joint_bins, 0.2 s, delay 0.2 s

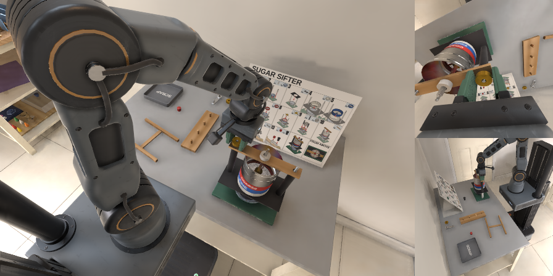R joints 27 0 128 0 52 163, 349 -146 260, 1 0 -100, 17 99 0, 32. Torso joints 509. Base. Camera -36 -217 741, 57 25 -78, 45 -89 5

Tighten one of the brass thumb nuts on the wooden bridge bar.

128 128 128 128 128 105 104 128 128 128 128
